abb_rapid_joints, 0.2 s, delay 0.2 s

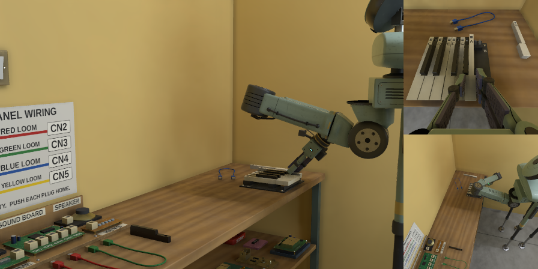R joints 8 106 96 138 117 101 -128, 466 -363 58, 65 -19 -74, -29 -96 0, 21. Torso joints 619. Base. Camera 346 1478 440, 25 -96 -14, -97 -25 0
MoveAbsJ [7.7,106.5,96.2,137.7,116.6,100.6,-128.3], vmax, fine, tool0;
g_MoveTo 21.3;
Set_torso [619.1];
Set_base [0.0,0.0,0.0];

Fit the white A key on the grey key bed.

MoveAbsJ [7.0,106.3,95.9,137.8,116.5,99.8,-127.5], vmax, fine, tool0;
g_MoveTo 35.5;
Set_base [0.0,0.3,0.0];
